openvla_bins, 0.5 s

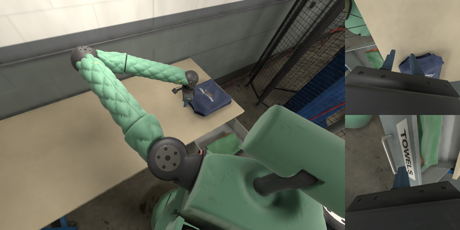R 590 404 1074, -39 3 92, -38 -92 -13, 0. L 80 -81 1025, -8 56 83, -10 -83 55, 39. Base. Camera 1828, 9 -56 -82

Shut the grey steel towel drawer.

122 136 142 132 126 129 0 90 109 134 125 136 136 90 128 128 128
